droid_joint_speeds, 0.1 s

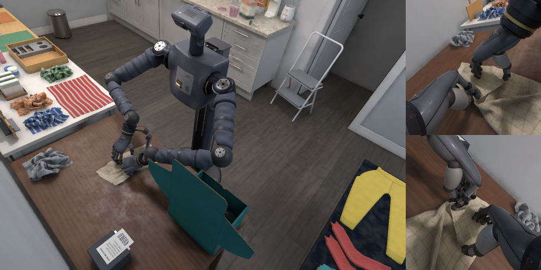R joints 57 28 -87 106 25 -68 73, 497 -12 17, -2 7 -100, 97 25 0, 67, tips 15 5 125, 21 88 125, 4 88 125, -13 88 121, -28 90 109. L joints 65 43 -91 99 70 -36 24, 507 68 31, -18 -22 -96, -77 64 0, 0, tips 6 -51 119, 21 -43 123, 4 -65 123, -13 -51 122, -28 -53 110. Torso joints 704. Base. Camera 868 768 1057, -55 -44 -71, -70 71 11

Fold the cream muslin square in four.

[-0.02, -0.01, -0.01, -0.04, -0.02, 0.03, 0.00, 0.30, 0.000, 0.000, 0.000, 0.000, 0.000, 0.000, 0.000, 0.000, 0.000, 0.000, 0.000, 0.000, 0.000, 0.000, 0.000, 0.00, 0.00, 0.00, -0.01, 0.01, 0.00, -0.01, 1.00, 0.000, 0.000, 0.000, 0.000, 0.000, 0.000, 0.000, 0.000, 0.000, 0.000, 0.000, 0.000, 0.000, 0.000, 0.000, 0.000, 0.000, 0.000, 0.00]
